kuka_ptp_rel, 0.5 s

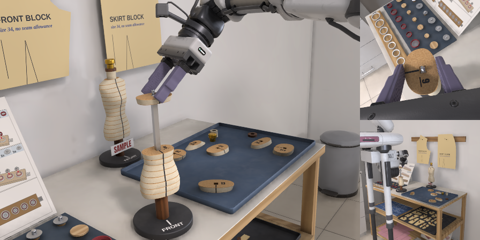R joints -101 106 83 118 118 93 -96, 593 420 1051, 14 69 -71, 98 -20 0, 49. Torso joints 628. Base. Camera 25 831 1213, 74 -61 -30, -65 -76 -5

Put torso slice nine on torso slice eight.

PTP_REL {A1 1.05, A2 -5.25, A3 8.97, A4 1.93, A5 8.74, A6 -2.74, A7 -5.05}
GRIP(45.0)
